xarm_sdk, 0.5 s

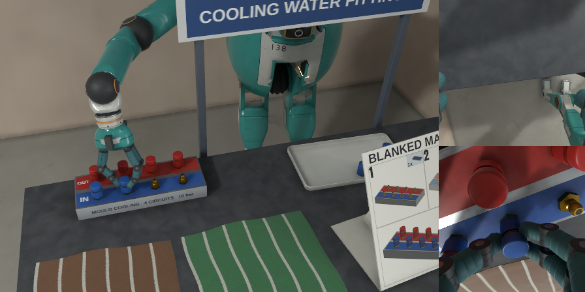R 619 -490 76, 30 10 -95, 9 99 13, 15, tips 0 -16 144, 12 15 146, -12 16 146. L 372 485 266, 13 0 -99, 0 -100 0, 126, tips 0 75 145, 12 -74 147, -12 -74 147. Base. Camera 1458 -307 877, -77 4 -64, 6 100 -1
right.set_servo_cartesian([619.1, -490.2, 76.3, 172.0, 16.4, 172.6])
right.set_gripper_position(99)
right.move_thumb(0.0, -15.9, 144.3)
right.move_index(11.5, 15.5, 145.6)
right.move_middle(-11.5, 16.2, 146.1)
left.set_servo_cartesian([372.5, 485.4, 265.8, 179.9, -7.2, 0.3])
left.set_gripper_position(850)
left.move_thumb(0.0, 75.1, 145.5)
left.move_index(11.5, -74.1, 146.5)
left.move_middle(-11.5, -74.1, 146.5)
base.move(0.0, 0.0, 0.0)

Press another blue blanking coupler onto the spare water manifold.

right.set_servo_cartesian([618.8, -490.0, 60.9, 172.0, 16.5, 172.6])
right.set_gripper_position(4)
right.move_thumb(0.0, 10.5, 130.9)
right.move_index(11.5, -4.4, 137.4)
right.move_middle(-11.5, -5.8, 137.0)
left.set_servo_cartesian([372.6, 485.4, 265.6, 179.8, -7.2, 0.3])
